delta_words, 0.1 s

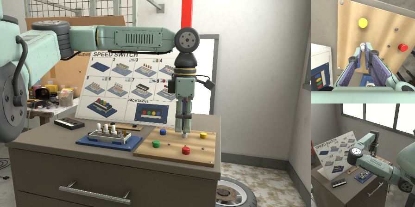R 84 209 632, 0 100 0, -6 0 -100, 9. Base. Camera 246, 0 22 98, 100 -1 0

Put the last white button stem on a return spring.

R left 2 up 7 close 1 B500500500
